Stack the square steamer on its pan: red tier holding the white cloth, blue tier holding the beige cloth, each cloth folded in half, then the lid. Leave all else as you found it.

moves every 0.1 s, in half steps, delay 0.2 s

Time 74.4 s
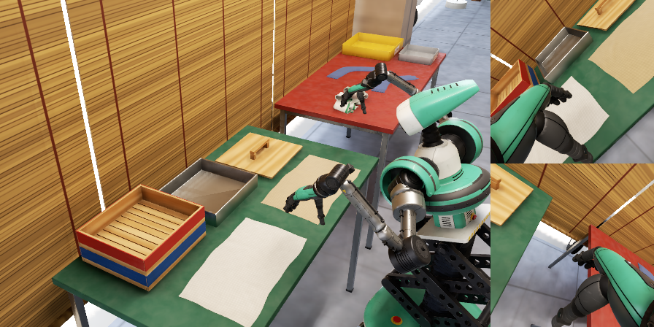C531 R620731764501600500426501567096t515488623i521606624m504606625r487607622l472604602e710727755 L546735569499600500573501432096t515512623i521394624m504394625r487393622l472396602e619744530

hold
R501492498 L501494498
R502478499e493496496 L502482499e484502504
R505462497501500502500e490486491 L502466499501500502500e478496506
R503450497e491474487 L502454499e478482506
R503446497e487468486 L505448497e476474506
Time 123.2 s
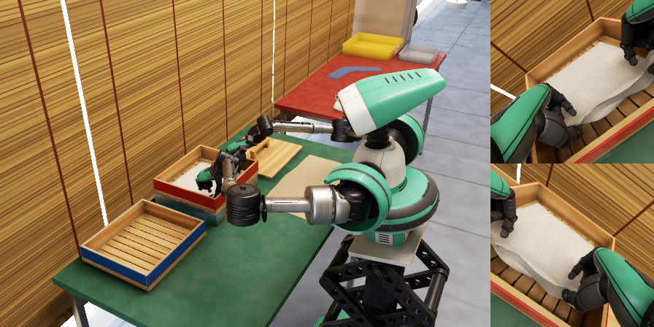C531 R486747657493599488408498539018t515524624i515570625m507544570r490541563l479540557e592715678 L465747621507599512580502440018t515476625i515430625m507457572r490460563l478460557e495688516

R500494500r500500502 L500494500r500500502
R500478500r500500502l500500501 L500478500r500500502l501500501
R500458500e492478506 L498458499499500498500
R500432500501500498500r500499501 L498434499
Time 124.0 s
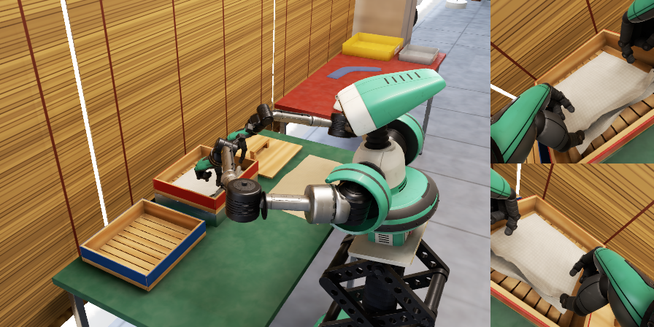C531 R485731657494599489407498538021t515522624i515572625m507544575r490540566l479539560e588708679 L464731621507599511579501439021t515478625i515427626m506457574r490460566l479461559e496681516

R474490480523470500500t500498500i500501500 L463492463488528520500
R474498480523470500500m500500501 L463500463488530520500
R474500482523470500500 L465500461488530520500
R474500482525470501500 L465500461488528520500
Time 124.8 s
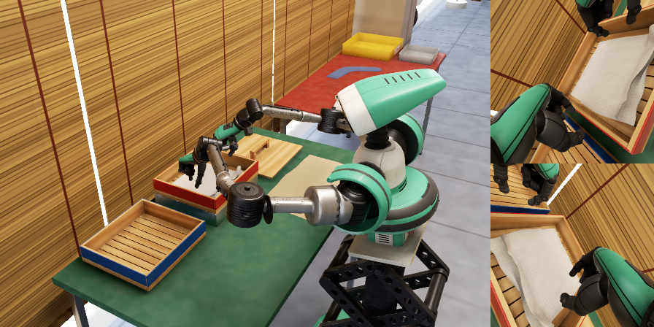C531 R474726650493598520400494494020t515523624i515571625m507544575r490540566l479539559e577702673 L448726604480598495547505412021t515478625i515428626m506457574r490460566l479461559e497681505

R474500482523472500500 L466502459488528520500
R474498480522470502500 L466500459488528520500
R476504481523470500500 L464502459488530520500
R476502483523470500500 L463502461488530520500
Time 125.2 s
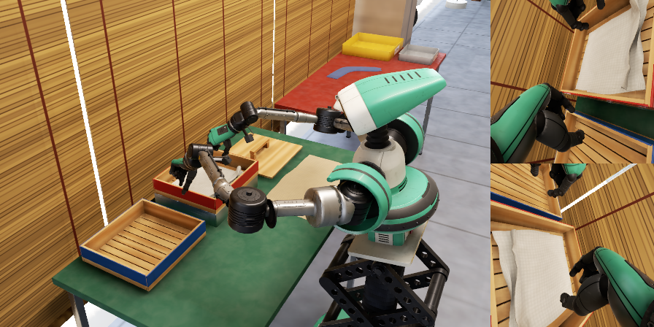C531 R467726646486592535405498468020t515523624i515571625m507544575r490540566l479539559e573700669 L439726594463592493523501403021t515478625i515428626m506457574r490460566l479461559e498682500

R476502483523470500500 L463502461488528520500
R478500483524470503500 L464500459488528520500
R478500483522470502500 L464500459488530520500
R478502483523470500500 L466502459488530520500
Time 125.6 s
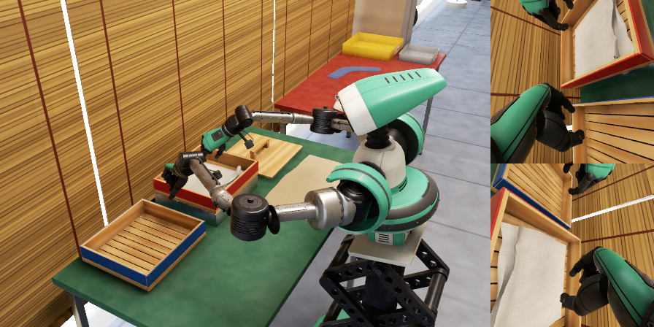C531 R462726644478586546413504450020t515523624i515571625m507544575r490540566l479539559e569699666 L431726587450586494504496400021t515478625i515428626m506457574r490460566l479461559e500684495

R476502481523470500500 L464502459488528520500
R478500483522472502500 L465502461488528520500
R479502486520474501500 L467502462489526518500
R482500489516478500500 L473500470492520514500
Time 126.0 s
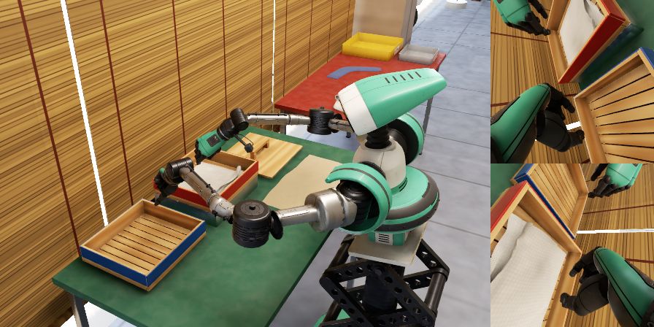C531 R456726640465576554428516432020t515523624i515571625m507544575r490540566l479539559e566698662 L422727577435576500482484403021t515478625i515428626m506457574r490460566l479461559e501686492

R488500490512484501500 L483500481493514510500e501498496
Re498492499 L491498489496508507500e501494498
hold
R502496501500500500500 L500498500
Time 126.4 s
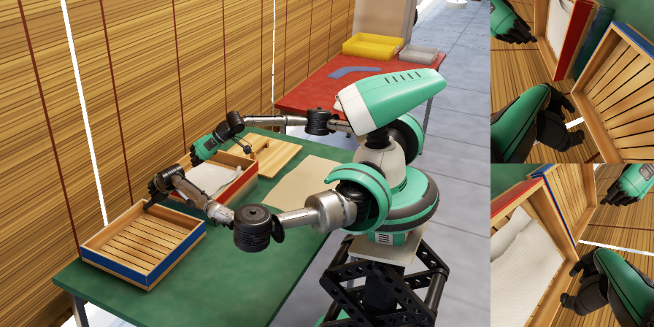C531 R453727638458571557437522426020t515523624i515571625m507544575r490540566l479539559e564697660 L417727572429571504472478407021t515478625i515428626m506457574r490460566l479461559e501687491

hold
R500500500
hold
B500502499
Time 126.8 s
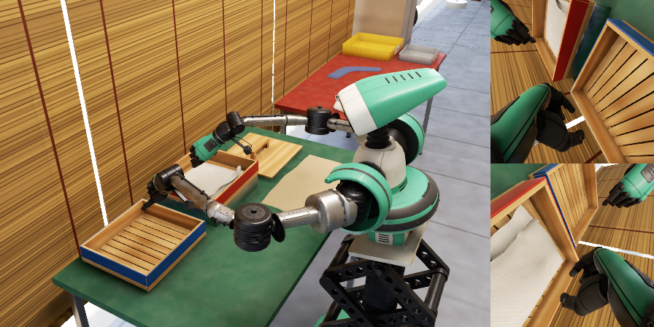C531 R453727638458571557437522426020t515523624i515571625m507544575r490540566l479539559e564696660 L417727572429571504472478407021t515478625i515428626m506457574r490460566l479461559e501687491

B499509499
B498520499
B497531498
B496539497
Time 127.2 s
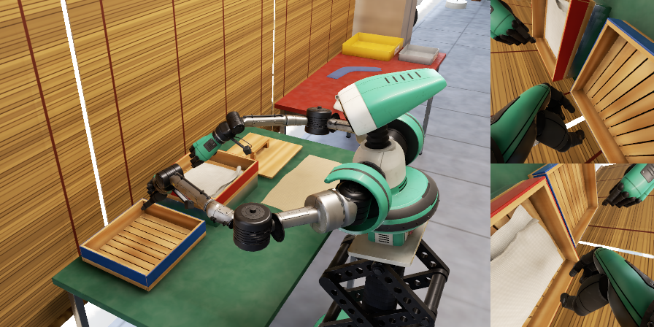C531 R452727637458571556437521426020t515523624i515571625m507544575r490540566l479539559e562696656 L416726571429570504472477407021t515478625i515428626m506457574r490460566l479461559e499687487

B496546497
B496549497
B495550497
B495549497
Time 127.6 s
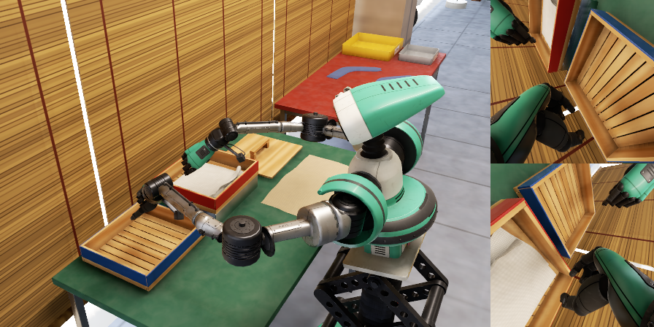C531 R444727618459571557436522426020t515523624i515571625m507544575r490540566l479539559e555696639 L407727553429571505471478407021t515478625i515428626m506457574r490460566l479461559e491687471

B496545497
B496538498
B497529498
B498518499
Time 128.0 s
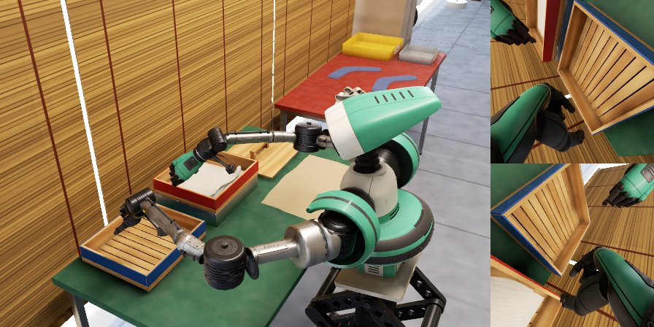C531 R437727601459571558435522427020t515523624i515571625m507544575r490540566l479539559e548696622 L399727536430571506470478407021t515478625i515428626m506457574r490460566l479461559e482687454

hold
hold
hold
hold
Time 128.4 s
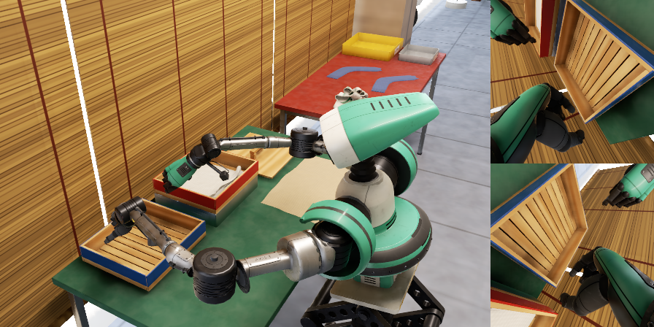C531 R435727598459571558435522427020t515523624i515571625m507544575r490540566l479539559e546696618 L397727533430571506470478407021t515478625i515428626m506457574r490460566l479461559e480687450

hold
R496516499 L496516499
R493536504 L495534505
R487560509 L489556509
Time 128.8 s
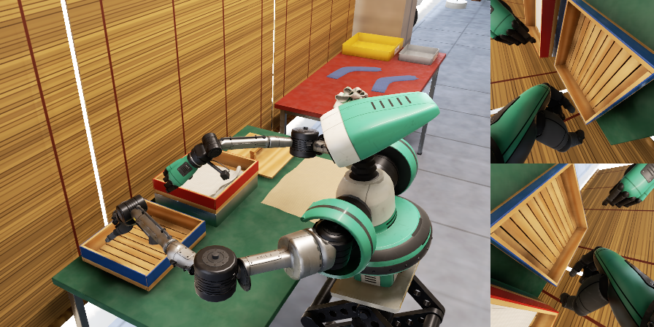C531 R435728598459571558435522427020t515523624i515571625m507544575r490540566l479539559e546696618 L397728533429571506470478407021t515478625i515428626m506457574r490460566l479461559e480687450

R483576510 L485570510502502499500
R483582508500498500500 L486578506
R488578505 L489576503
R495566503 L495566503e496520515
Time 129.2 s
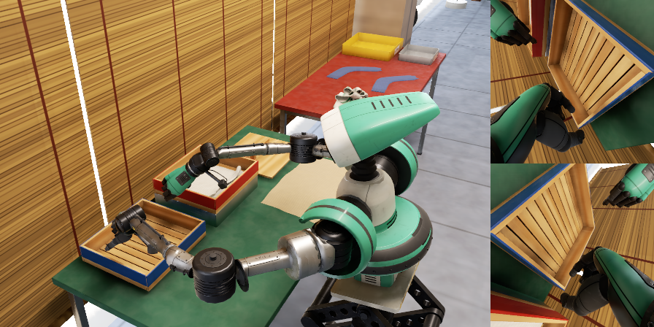C531 R432741600459571557435522427020t515523624i515571625m507544575r490540566l479539559e545703615 L395740535430571506470479407021t515478625i515428626m506457574r490460566l479461559e479693454

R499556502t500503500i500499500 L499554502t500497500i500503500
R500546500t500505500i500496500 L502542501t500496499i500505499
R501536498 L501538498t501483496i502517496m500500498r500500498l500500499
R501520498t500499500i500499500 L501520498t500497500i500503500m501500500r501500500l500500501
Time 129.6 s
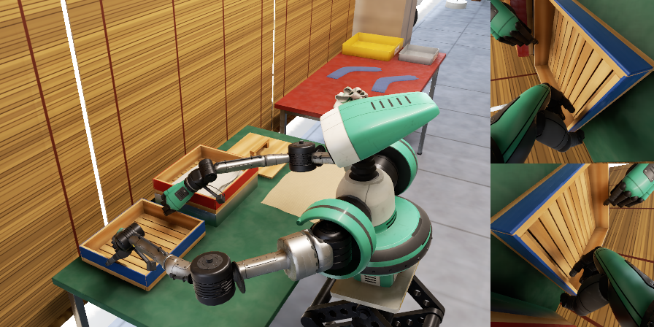C531 R431756601459571557436522426017t515525624i515570625m507544575r490540566l479539559e545709612 L394755535430571507469479407017t515476624i515430625m506457574r490460566l479461559e478697456

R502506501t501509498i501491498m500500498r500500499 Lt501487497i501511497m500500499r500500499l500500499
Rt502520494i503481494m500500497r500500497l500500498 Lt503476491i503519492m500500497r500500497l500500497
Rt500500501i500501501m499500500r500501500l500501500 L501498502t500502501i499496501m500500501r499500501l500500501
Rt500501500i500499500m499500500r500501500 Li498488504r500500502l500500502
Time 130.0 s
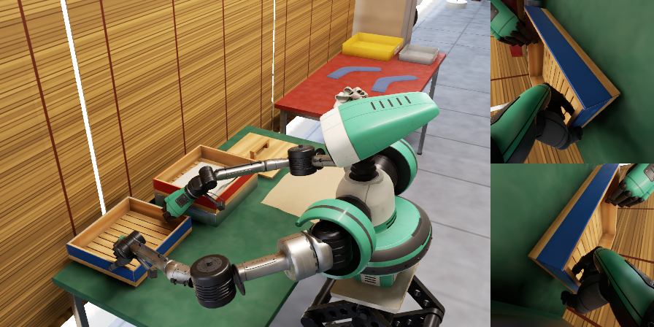C531 R431759600459571557436522426009t516530623i516564624m507544574r490540566l479539559e545710612 L393758535430571507470479407006t515470623i516441623m506457573r490460565l479461559e478698457

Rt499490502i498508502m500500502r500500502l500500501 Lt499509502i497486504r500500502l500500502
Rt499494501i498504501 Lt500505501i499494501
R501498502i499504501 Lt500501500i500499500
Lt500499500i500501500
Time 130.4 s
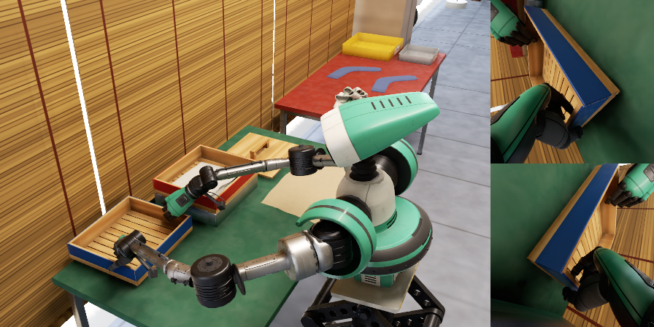C531 R431759601459571557436522426008t516531624i516564625m506544574r490540566l479539559e546710612 L394758535430571507469479407014t515473625i515433626m506457574r490460566l478461560e478698457

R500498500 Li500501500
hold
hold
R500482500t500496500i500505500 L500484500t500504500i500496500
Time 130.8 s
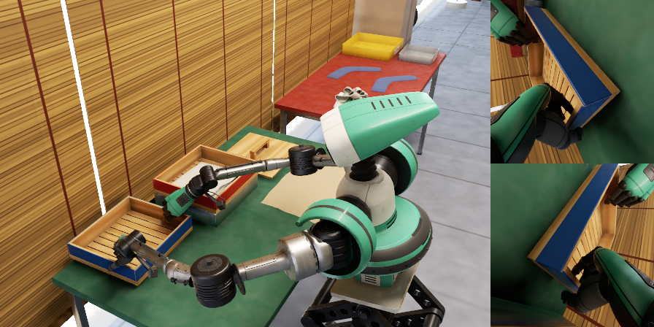C531 R431759601459571557436522426013t515527624i515566625m507544574r490540566l479539559e546710612 L394758535430571507469479407013t515473625i515433626m507457574r490460566l478461560e478698457

R500464500 L500466500
R502450501e499474512 L500450500t500504500i500496500
R498446501e496470507 L498448501
R473456513498498499500 L478456511500498500500
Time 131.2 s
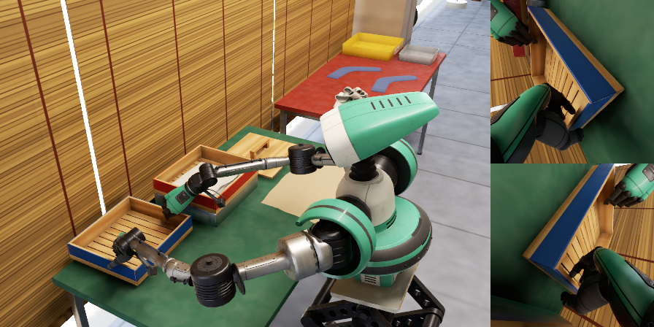C531 R431754601459571557436522426019t515523624i515571625m507544574r490540566l479539559e545707613 L393753535430571507469479407018t515476625i515430626m507457574r490460566l478461560e478696456

R449474525498494501500 L461472520501496498500
R447500525498494501500 L459496520501496498500
R457516519500494500500 L466512518
R467524514500496500500 L473518513500498500500
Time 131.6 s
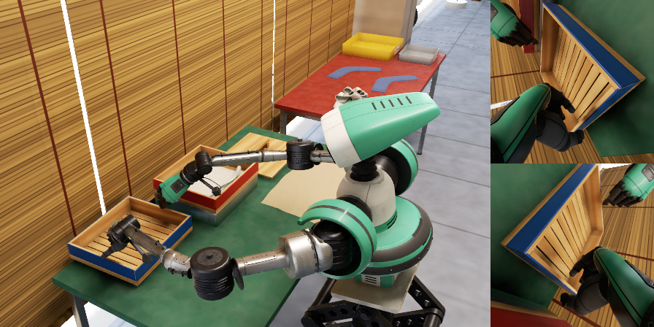C531 R423746605457572555438520424020t515523624i515571625m507544574r490540566l479539559e540703605 L387746539431572506471480407020t515478625i515429626m507457574r490460566l478461560e476695463

R481532507499498502500 L485528508e500510529
R495542503 L498540501e501512513
R499530502e490498460 L501528498
R499512502e492494471 L500512500
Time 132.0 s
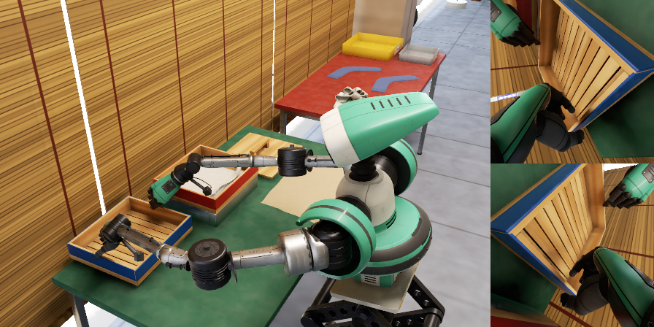C531 R418752607456572553439520423020t515523624i515571625m507544574r490540566l479539559e534701591 L384751540431572505472480406020t515478625i515429626m507457574r490460566l478461560e476698470

Re497494487
hold
hold
hold
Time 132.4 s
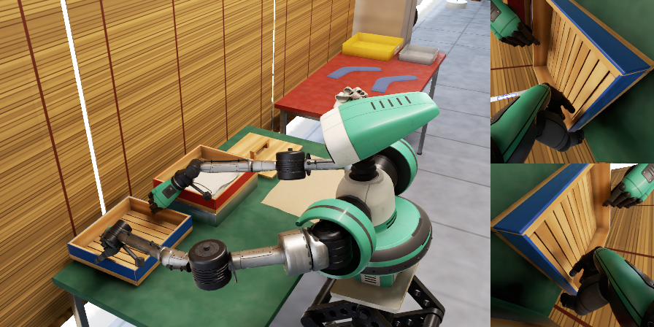C531 R418755607455572554439520423020t515523624i515571625m507544574r490540566l479539559e533700587 L383754540431572505472480406020t515478625i515429626m507457574r490460566l478461560e476699471

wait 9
R502500501t500503500i499498500 Lt500496500i500503500
R502512501t500504500i500498500e503514497 L502510501t500495499i500504499
R504524499t501515497i501486497m500500498r500500498l500500499e502518494 L502524501t502483496i502515496m500500498r500500498l501500499
R504524501t500502500i500496500m499500500r500501500l500500501e502514494 L500522500t500499500i500502500m500499500r500500501l501500500
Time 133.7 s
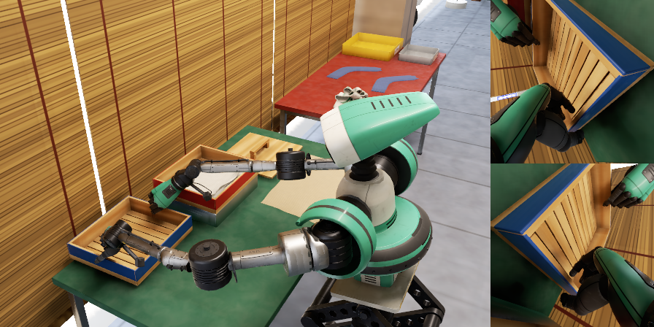C531 R418755607455572554439520423017t515525624i515570625m507544574r490540566l479539559e533701588 L384754540431572505472480406016t515475624i515431625m507457574r490460566l478461560e476699471

R504512501t501511497i501489497m500500499r500500499l500500499e502508494 Lt501489497i501511497m500500499r500500499l500500499
Rt500495501i500504501m500500501r500500501l500500501e501504496 Lt502481493i503518493m500500497r500500497l500500497
Lt500504501i499496501m500500501r500500501l500500501
Ri499506502 Lt499509502i498489503r500500502
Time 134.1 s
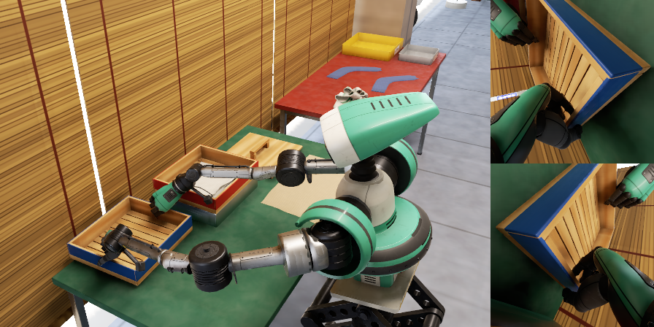C531 R418759607455572553440520423003t515534623i516561624m506544573r490540565l478539559e534703587 L383757540431572505472480406003t516467623i516441623m507457573r490460565l479461559e476700471

Ri499502501 L502500501t498510502i497487503r500500502l500500502
Lt499505501i499495501
Lt500501500i500500501
Lt500499500i500502500
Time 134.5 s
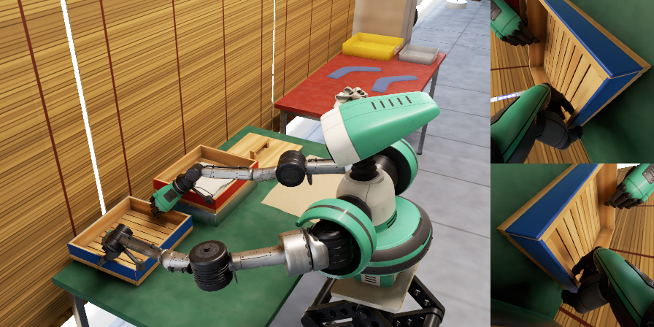C531 R419759607455572554440520423012t515528624i515566626m506544574r490540566l478539560e534703587 L384757540431572505472480406014t515474624i515432625m507456574r490460566l479461560e476701471

R500498500
L499500498t500499500
hold
hold
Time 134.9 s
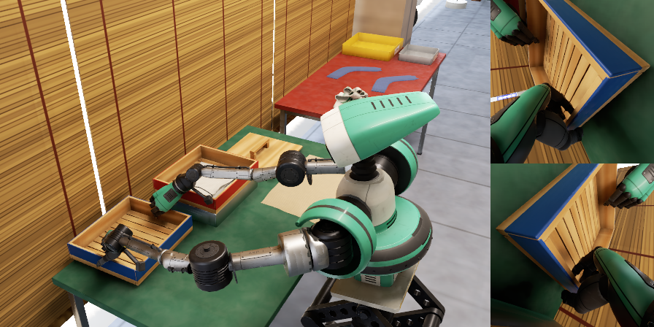C531 R419758607455572554439520423012t515528624i515566626m506544574r490540566l478539560e534703587 L383757540431572505472480406014t515473624i515434625m507456574r490460566l478461560e476701471

L502498501
hold
hold
Rt500502500i500497500 L501498502t500499500i500502500
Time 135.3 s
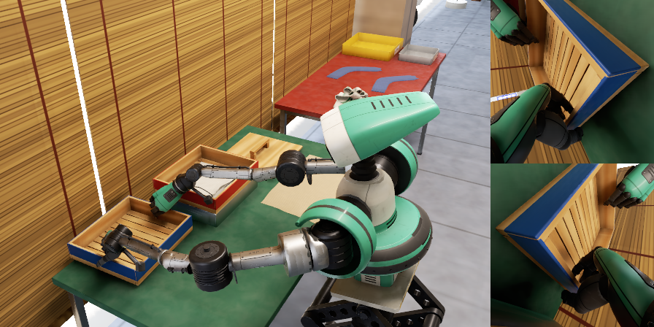C531 R419758607455572554439520423012t515528624i515566626m506544574r490540566l478539560e534703587 L383758540431572505472480406013t515473624i515434625m507456574r490460566l478461560e476701471

Rt500505500i501494500 Lt500495500i500505500
hold
Rt500504500i501494500 Lt500496500i501506500
Rt499503500i500494500 Lt500496500i501506500
Rt500503500i500499499 Lt500496500i501505500
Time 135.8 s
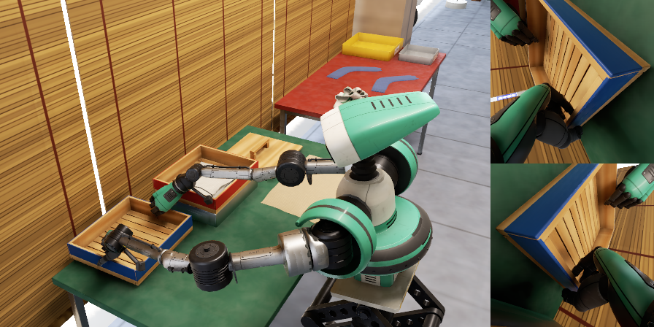C531 R418758607455572554439520423005t515532624i516561626m506544574r490540566l478539560e534703587 L384757540431572505472480406007t515469624i515438626m507456574r490460566l478461560e476701471

Rt500504500i500500499 Lt500496500i500506500
Rt500504500 Lt500497499i500505499
Rt500504500 Lt502481493i503519492m500500498r500500498l500500498
Rt500501500 Lt504467484i507531482m500500497r500500497l501500497
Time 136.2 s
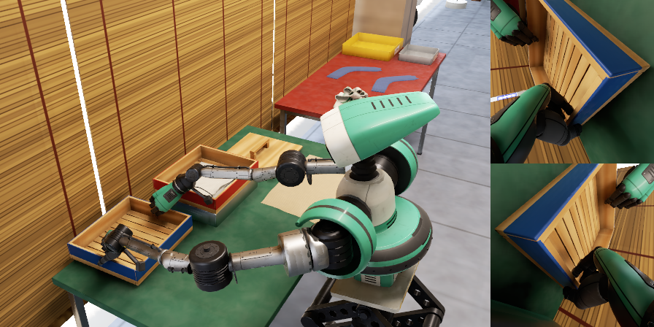C531 R418758607455572554440520423001t515536624i516560625m506544574r490540566l478539560e534703587 L384757540431572505472480406002t515467625i516443626m507456574r490460566l478461560e476701471

Rt501511496i502487496m500500499r500500499l501500499 Lt505460479i508537476m500500497r500500497
Rt503526488i505472488m500500497r500500497l501500497 Lt505461479i508535477m500500497r500500497l501499497
Rt505538478i508462477 Lt505461479i508536477m500500497r500500497
Ri508464478m500500497r500500497l501500497 L502498501499498502500m500500497r500500497l500500498
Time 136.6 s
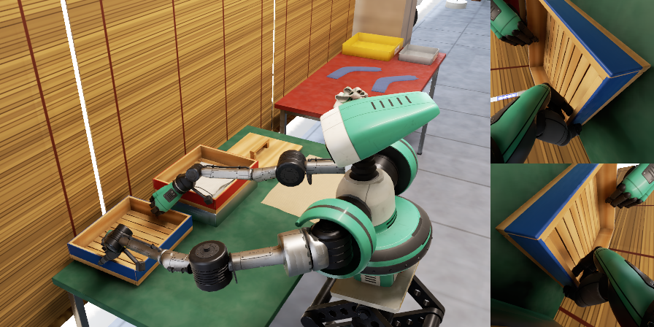C531 R418759607455572554440520423000t515538624i516559625m506544574r490540566l479539559e534703587 L383758541431572505472480406000t515465624i516446625m507456571r490460563l479461557e476701471

Ri508464478m500500497r500500497l501500497 Lm500500497r500500497l500500498
Rm500500497r500500497
Rm500500497r500500497l500500498 Lm500500497r500499497l500499498
Rm500500497r500500497l500500498
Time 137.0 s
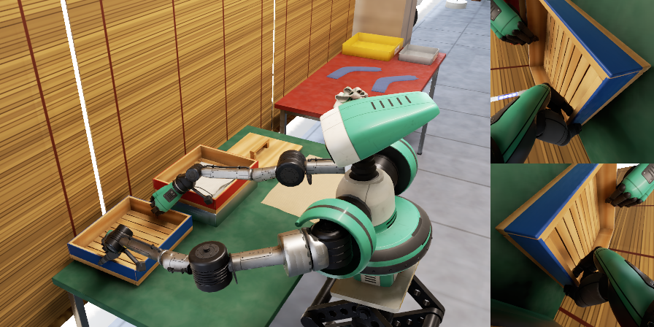C531 R418759607455572553440520423000t515539624i516558625m507544570r490540561l479539555e534703587 L383758540430572505472480406000t515465624i516446625m507456568r490460559l479460554e476701471

Lm500500497l500499498
R502492501m500500497r500501498l500501498e501506498 L502494501m500500497r499499499
R502480501e506530500 L507480498
R507460498m500500497e513554504 L512460495
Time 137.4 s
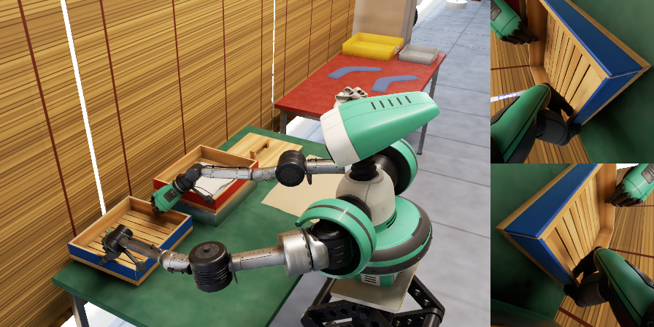C531 R419759607455572553440519423000t515539624i516558625m507544566r491540558l479539553e534703587 L384757541431572505472480406000t515465624i516446625m507456564r490459557l478459551e476701471

R517440492r499501499l500501499e520558512 L515440490m500499499r500498499
R524418488502502501500e519540522 L520420489
R527404487e514518533 L525406486
R530396490m500501499r500501499l500501499e511498542 L530398488
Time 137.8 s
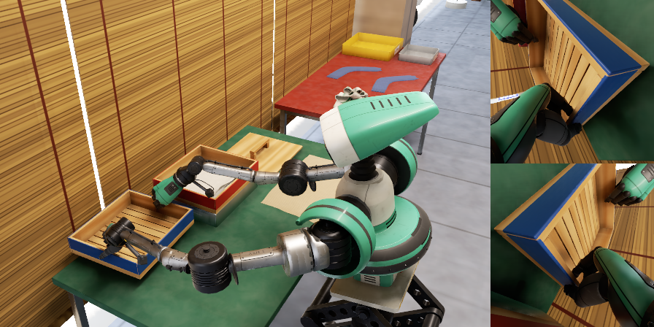C531 R422744605455572553440520423000t515539624i516558625m507544563r490541557l478541551e538715590 L387743539430571506472480406000t516465624i516446625m507455562r490457556l478459551e476694464

R534396497e510484553 L534398497
R541404516e516476563 L539406515
R552432545e527490568 L549434547498500499500
R559458572e534506563 L556460574
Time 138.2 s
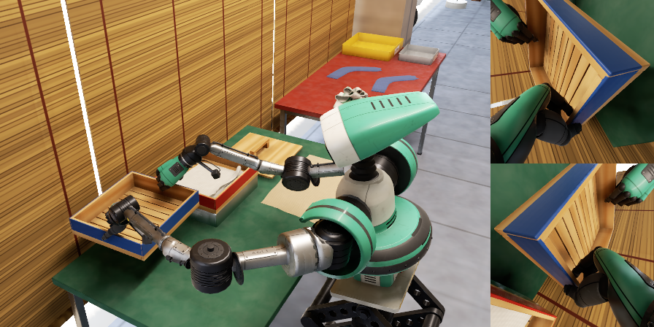C531 R430725606455571553440520423000t515539624i516558625m507545563r490542556l478542551e541713601 L395723540430571506472480406000t516465624i516446625m507455562r490457556l478459551e478686457

R560482589500504500500e543510568 L558484589498500499500
R559490595e548506567 L557492593
R559494593501504498500 L557496593499502502500
R559494593 L558496591
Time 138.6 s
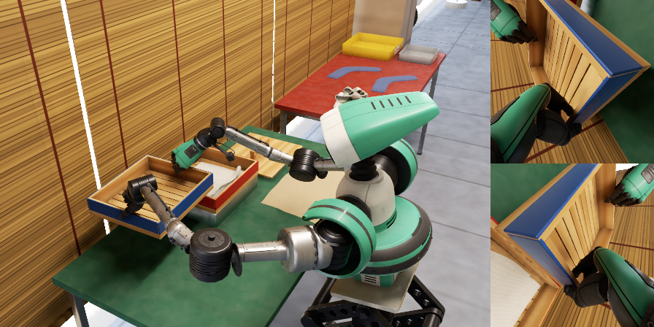C531 R441722622455571554439520423000t515539624i516558625m507545563r490542556l478542551e550715615 L406720556431572506471480406000t516465624i516446625m507455562r490457556l478459551e477682463

R559494593 L558496591
R559494593 L557498593e496486565
R559494593502504501500 L557498593498502499500e502480569
R559496593 L555496592
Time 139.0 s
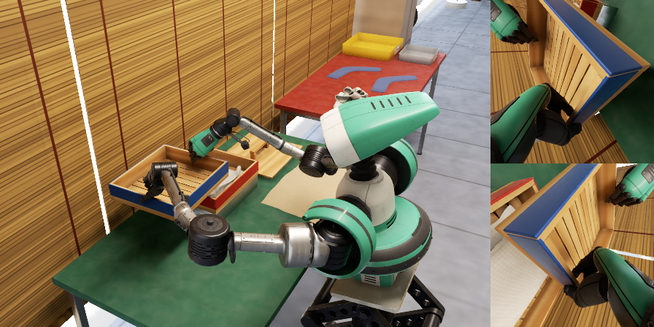C531 R454721642456572554439520424000t515539624i516558625m507545563r490542556l478542551e560718625 L418720577431572507470480407000t516465624i516446625m507455562r490457556l478459551e475680476

R560494591500504500500 L556494590499502502500
R560496591 L558498591
R560496591 L556496590
R556496588502504499500 L553498587499500502500e523492581
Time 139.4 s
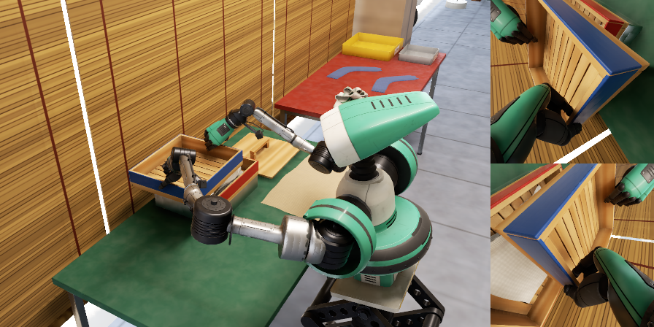C531 R466722662457572554437519424000t515539624i516558625m507545563r490542556l478542551e570717631 L430720597431572508468480407000t516465624i516446625m507455562r490457556l478459551e477678492

R553502579 L549504578e525494573
R541508561 L537508560e523500558
R524520534 L522520531499500502500
R509520511 L507520510
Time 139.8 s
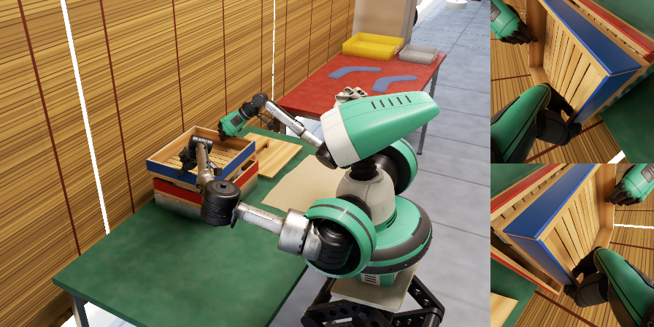C531 R477723679457572555437520425000t515539624i516558625m507545563r490542556l478542551e576716635 L440722614431572508468480407000t516465624i516446625m507455562r490457556l478459551e482678507

R502512499502504499500 L501514498
hold
hold
hold
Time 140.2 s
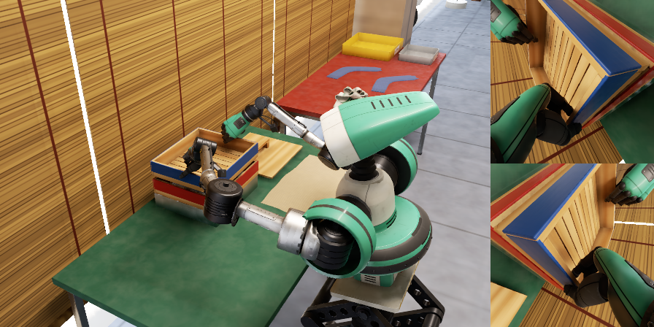C531 R478726680458572556436520426000t515539624i516558625m507545563r490542556l478542551e577717635 L441725616431572509468480407000t516465624i516446625m507455562r490457556l478459551e482680509

R502496501
hold
R503500497 L501498498498500501500
R507506496500502500500 L501502498496502501500
